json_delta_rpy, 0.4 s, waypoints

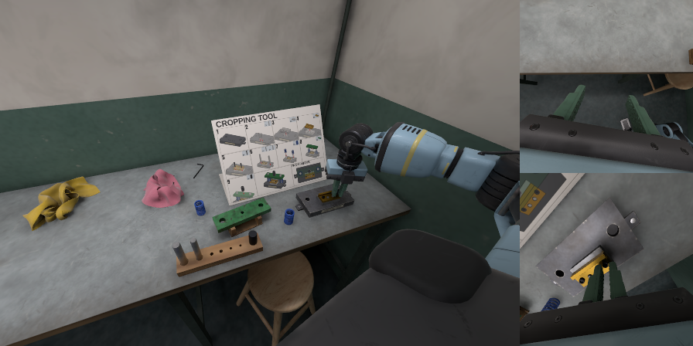R 450 -530 63, -1 0 -100, -62 -79 0, 11. L 461 330 146, 42 -20 -89, -44 -90 0, 68. Base. Head -32 39. Camera 176 -45 545, 66 -41 -63, -53 -85 0

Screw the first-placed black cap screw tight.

{"right": {"position": {"x": -1.5, "y": -4.2, "z": -1.0}, "rotation": {"roll": 0.0, "pitch": 0.0, "yaw": 36.5}, "grip": 0.21}, "left": {"position": {"x": 0.0, "y": -0.5, "z": -0.2}}, "base": {"forward": 0.1, "left": -0.1, "turn_left": 0.0}, "head": {"pan": 0.5, "tilt": -0.1}}
